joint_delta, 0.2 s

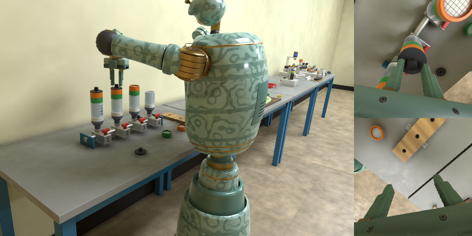R joints 99 93 -70 131 -126 133 123, 318 -400 318, 0 0 -100, 74 -68 0, 73. L joints 109 17 -95 78 -115 109 -52, 543 65 280, 0 0 -100, -98 -21 0, 32. Torso joints 295. Base. Camera -330 1117 542, 43 -85 -30, -88 -47 5

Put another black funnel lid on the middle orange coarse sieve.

R500499500501500501501500 L536546512585514528526503 B500500500
